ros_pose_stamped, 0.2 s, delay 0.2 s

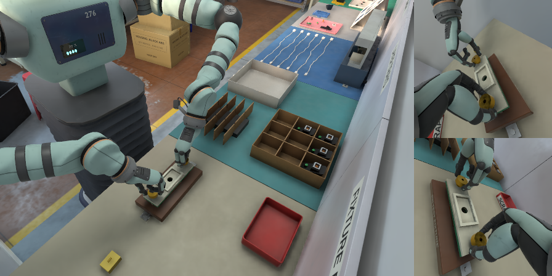R 475 -112 70, -1 -1 -100, 71 71 -1, 14, tips 13 21 104, 13 59 106, 5 36 61. L 456 27 68, -1 1 -100, -35 94 1, 16, tips 12 -19 104, 13 -59 105, 6 -36 62. Base. Camera 817 -309 657, -45 55 -71, 75 66 3
right_pose: {position: {x: 0.4749, y: -0.1123, z: 0.0696}, orientation: {x: -0.384, y: -0.923, z: 0.006, w: 0.003}}
right_gripper: {position: 0.0144}
right_thumb: {thumb_x: 0.0127, thumb_y: 0.0208, thumb_z: 0.1044}
right_index: {index_x: 0.0125, index_y: 0.0591, index_z: 0.1055}
right_middle: {middle_x: 0.0055, middle_y: 0.0363, middle_z: 0.0614}
left_pose: {position: {x: 0.4561, y: 0.0270, z: 0.0685}, orientation: {x: 0.176, y: -0.984, z: -0.006, w: 0.002}}
left_gripper: {position: 0.0158}
left_thumb: {thumb_x: 0.0124, thumb_y: -0.0194, thumb_z: 0.1044}
left_index: {index_x: 0.0128, index_y: -0.0595, index_z: 0.1053}
left_middle: {middle_x: 0.0057, middle_y: -0.0361, middle_z: 0.0617}
base: {forward: 0.0000, left: 0.0000, turn_left: 0.000}

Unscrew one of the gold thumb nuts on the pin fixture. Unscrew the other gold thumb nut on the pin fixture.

right_pose: {position: {x: 0.4762, y: -0.1117, z: 0.0705}, orientation: {x: -0.581, y: -0.814, z: 0.001, w: 0.000}}
right_gripper: {position: 0.0000}
right_thumb: {thumb_x: 0.0136, thumb_y: 0.0331, thumb_z: 0.1014}
right_index: {index_x: 0.0144, index_y: 0.0459, index_z: 0.1022}
right_middle: {middle_x: 0.0055, middle_y: 0.0365, middle_z: 0.0599}
left_pose: {position: {x: 0.4584, y: 0.0265, z: 0.0702}, orientation: {x: -0.045, y: -0.999, z: -0.001, w: 0.001}}
left_gripper: {position: 0.0000}
left_thumb: {thumb_x: 0.0139, thumb_y: -0.0336, thumb_z: 0.1014}
left_index: {index_x: 0.0149, index_y: -0.0458, index_z: 0.1016}
left_middle: {middle_x: 0.0057, middle_y: -0.0369, middle_z: 0.0589}
base: {forward: -0.0001, left: 0.0000, turn_left: 0.000}
